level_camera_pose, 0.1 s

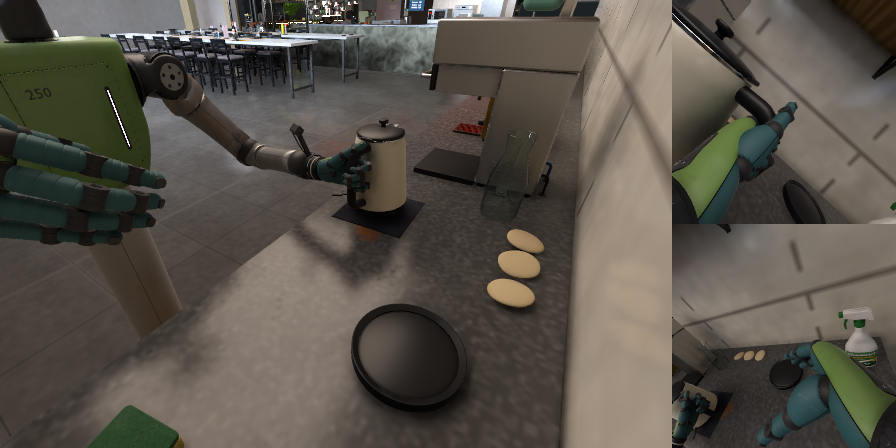R -202 112 258, 44 52 73, 84 6 -54, 96, tips 15 -12 123, 21 106 124, 4 106 125, -13 107 122, -28 104 102. L 30 305 615, 16 3 -99, -96 23 -15, 0, tips 70 -93 79, 22 -59 83, 5 -42 70, -11 -37 70, -30 -55 84. Camera 470, -1 56 83, 100 1 0
R450528315544552573584506446096t500500500i500500500m500500500r500500500l500500500 L508576404516503401404523485000t500500500i500500500m500500500r500500500l500500500

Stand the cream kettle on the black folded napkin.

R449528315 L507579405516507402405527486000t494497501i500501499m500498499r499498497
